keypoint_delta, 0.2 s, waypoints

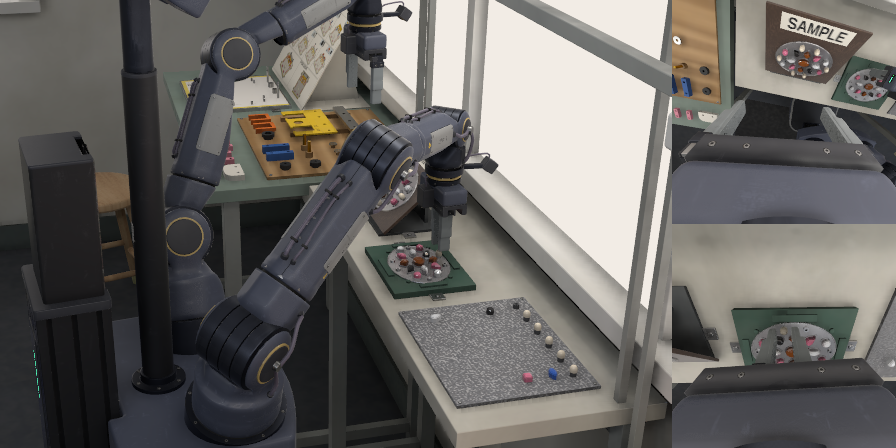R 199 815 1741, 0 100 0, 31 0 -95, 20. L 59 599 1989, 0 100 0, 37 0 -93, 110. Base. Camera 857, 0 41 91, 100 -1 0

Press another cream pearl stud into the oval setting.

R511484482499499504500499495 L500500500501500500501500500 B500500500
